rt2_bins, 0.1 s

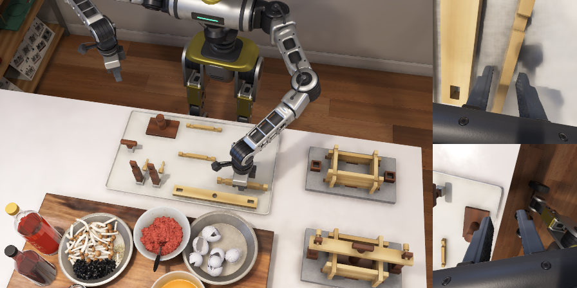R 350 -260 223, 0 0 -100, -84 -54 0, 32. L 546 246 29, 0 0 -100, -99 -11 0, 31. Base. Camera 1197 418 1432, -48 -19 -86, -30 95 -4

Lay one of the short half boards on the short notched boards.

0 128 128 128 128 128 128 181 128 128 128 128 128 128 255 128 128 128
